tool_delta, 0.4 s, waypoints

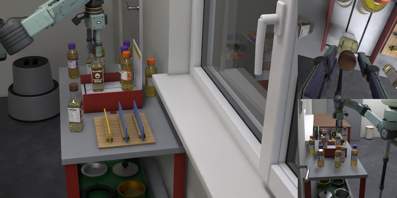R -205 607 1702, 0 100 0, 46 0 -89, 39. Base. Camera 816, 0 43 90, 100 0 0

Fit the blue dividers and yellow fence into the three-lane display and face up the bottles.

R500500504500500500480 B500500500
